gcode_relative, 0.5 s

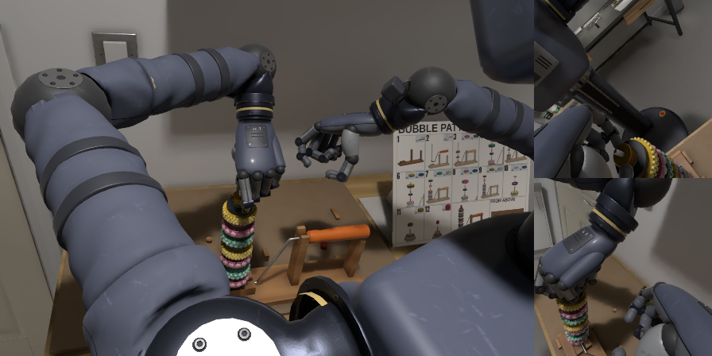R 443 -41 286, -22 39 -89, 87 50 0, 18, tips 17 23 107, 17 70 108, 6 43 74, -10 41 65, -21 39 60. L 440 87 247, -1 0 -100, 99 -15 -1, 10, tips 18 -29 107, 18 -64 108, 7 -44 63, -10 -43 56, -22 -42 51. Base. Camera -45 266 670, 74 -33 -58, -33 -94 11

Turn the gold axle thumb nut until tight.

T1 G91 G1 X0.0 Y0.0 Z0.0 A0.0 B0.0 C0.0 S18.5
T2 G91 G1 X0.0 Y0.0 Z0.0 A0.0 B0.0 C0.0 S18.1
T2 M100 (thumb) 0.7 16.1 5.2
T2 M100 (index) -2.2 -16.7 6.2
